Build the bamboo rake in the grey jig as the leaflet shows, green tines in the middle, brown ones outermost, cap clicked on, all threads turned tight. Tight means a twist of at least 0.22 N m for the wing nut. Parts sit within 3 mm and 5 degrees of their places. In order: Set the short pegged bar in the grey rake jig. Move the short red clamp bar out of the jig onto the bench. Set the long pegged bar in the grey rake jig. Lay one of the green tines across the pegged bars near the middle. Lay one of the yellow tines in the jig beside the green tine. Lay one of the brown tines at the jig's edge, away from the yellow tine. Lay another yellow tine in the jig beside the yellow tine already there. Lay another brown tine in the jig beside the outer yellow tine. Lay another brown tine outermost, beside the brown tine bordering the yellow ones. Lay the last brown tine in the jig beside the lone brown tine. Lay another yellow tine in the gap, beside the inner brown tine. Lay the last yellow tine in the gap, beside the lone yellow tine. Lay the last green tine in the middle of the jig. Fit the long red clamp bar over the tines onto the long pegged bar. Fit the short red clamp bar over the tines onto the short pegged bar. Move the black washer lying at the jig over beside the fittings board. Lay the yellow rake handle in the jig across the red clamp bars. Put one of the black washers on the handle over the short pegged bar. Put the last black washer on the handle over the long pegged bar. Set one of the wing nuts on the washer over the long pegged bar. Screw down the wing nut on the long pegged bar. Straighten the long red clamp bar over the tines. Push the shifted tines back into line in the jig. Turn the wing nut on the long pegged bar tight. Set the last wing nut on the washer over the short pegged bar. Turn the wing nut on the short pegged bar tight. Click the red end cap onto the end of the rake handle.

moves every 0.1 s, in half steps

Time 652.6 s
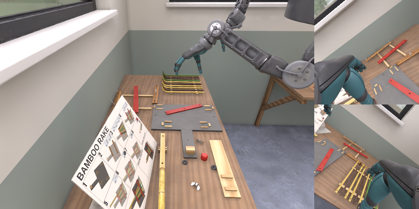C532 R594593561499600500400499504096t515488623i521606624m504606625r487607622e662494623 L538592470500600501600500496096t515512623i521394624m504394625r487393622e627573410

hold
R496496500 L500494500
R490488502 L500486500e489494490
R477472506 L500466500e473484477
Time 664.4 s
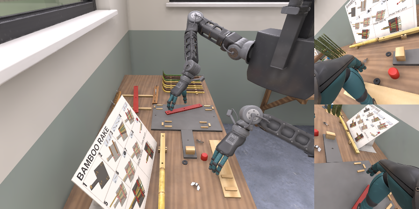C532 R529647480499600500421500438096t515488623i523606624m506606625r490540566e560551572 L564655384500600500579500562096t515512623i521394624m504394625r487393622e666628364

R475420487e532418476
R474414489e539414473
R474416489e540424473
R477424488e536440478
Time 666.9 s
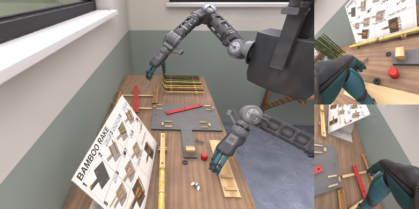C532 R498617517491596526421508440096t515488623i523606624m506606625r490540566e579542583 L564655384499600500579500562096t515512623i521394624m504394625r487393622e666628364

R481518587519488489500e510548534
R487524583518486487500e507552530
R492530577517482484500e502556528
R497536568515476483500e499558524
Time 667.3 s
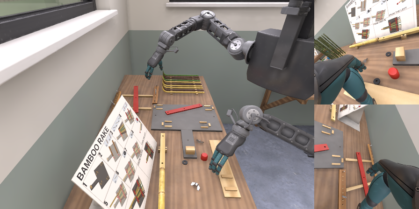C532 R496622534497593536430524433096t515488623i523606624m506606625r490540566e581553590 L564655384499600500579500562096t515512623i521394624m504394625r487393622e666628364

R500542558514470480500e494560520
R502544548511466479500e491558513
R505546538509462478500e488560510
R508546529506456479500e483554503
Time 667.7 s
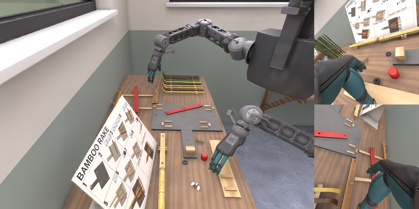C532 R497631544501591542453538420096t515488623i523606624m506606625r490540566e580565593 L564655384500600500579500562096t515512623i521394624m504394625r487393622e666628364

R507544517505450478500e480554499
R506540510502448479500e474552494
R504536502501444480500e471544487
R501532494497442483500e468534484
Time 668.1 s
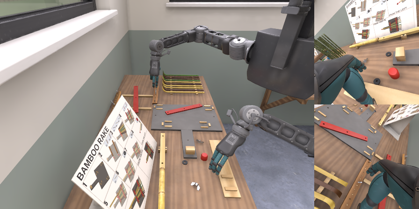C532 R498640546498590543492543410096t515488623i523606624m506606625r490540566e575575592 L564655384500600500579500562096t515512623i521394624m504394625r487393622e666628364

R501528489495440484500e467534481
R498516486492440485500e468528479 Le500502500
R497512483493438487500e467524476 Le502502501
R494504481492438489500e466512474
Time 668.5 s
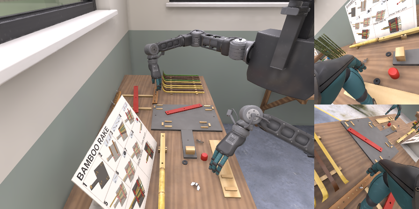C532 R497643542490593535535537414096t515488623i523606624m506606625r490540566e568581588 L564655384499600500579500562096t515512623i521394624m504394625r487393622e666629364

R493500483490440488500e467506472
R496500487490442488500e467504472
R500498491491442487500e469502473
R502496496492442485500e470498471
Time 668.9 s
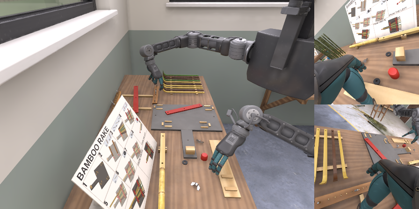C532 R497643539486596523571526434096t515488623i523606624m506606625r490540566e562582582 L564655384500600500579500562096t515512623i521394624m504394625r487393622e666629364

R502492501493446483500
R500488504492450485500e475486474 Le498498499
R500482504491454487500e480482474
R498472508489454486500e481476475
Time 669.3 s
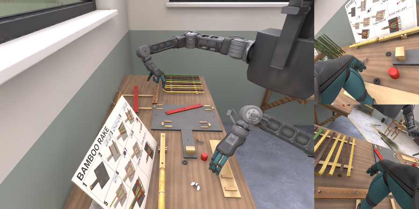C532 R497641539489598514590516458096t515488623i523606624m506606625r490540566e557581578 L564655384500600500579500562096t515512623i521394624m504394625r487393622e666628364

R496466512488454485500e481472475
R496470512490464488500e488476480
R499476511492472489500e491484487
R500476509493476492500e491484487
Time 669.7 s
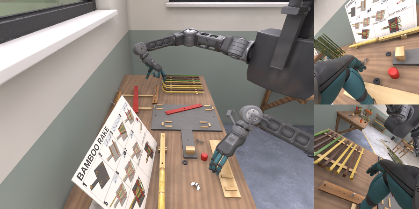C532 R497635541496600504598505482096t515488623i523606624m506606625r490540566e554576574 L564655384500600500579500562096t515512623i521394624m504394625r487393622e666628364

R498480508495480493500e493482487
R497480505496484495500
R499484506496488495500
R500490504496492495500
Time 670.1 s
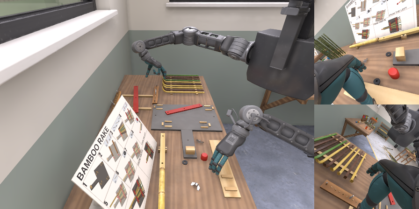C532 R497631542499600500600501493096t515488623i523606624m506606625r490540566e553574572 L564655384499600500579500562096t515512623i521394624m504394625r487393622e666629364

R501494503
hold
hold
hold
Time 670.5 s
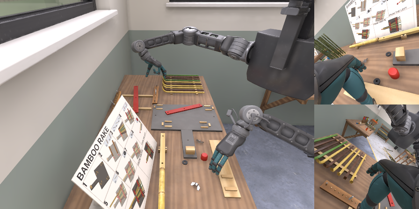C532 R497630542500600500600500494096t515488623i523606624m506606625r490540566e553573572 L564655384499600500579500562096t515512623i521394624m504394625r487393622e666629364

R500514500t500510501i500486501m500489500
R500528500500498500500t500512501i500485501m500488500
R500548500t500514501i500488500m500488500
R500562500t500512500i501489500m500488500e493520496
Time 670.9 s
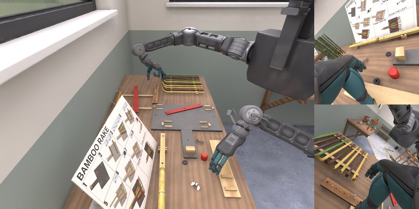C532 R497637542500600500600500495074t515502625i523590625m506593625r490540566e552574571 L564655384500600500579500562096t515512623i521394624m504394625r487393622e666629364

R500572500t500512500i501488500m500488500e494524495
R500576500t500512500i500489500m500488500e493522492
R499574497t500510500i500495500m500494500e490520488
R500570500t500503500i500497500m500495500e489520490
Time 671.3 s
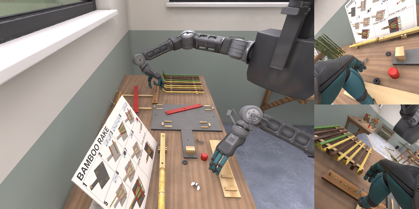C532 R497653542500600500600500495048t515516625i524578625m506580625r490540566e550579569 L564655384500600500579500562096t515512623i521394624m504394625r487393622e666628364

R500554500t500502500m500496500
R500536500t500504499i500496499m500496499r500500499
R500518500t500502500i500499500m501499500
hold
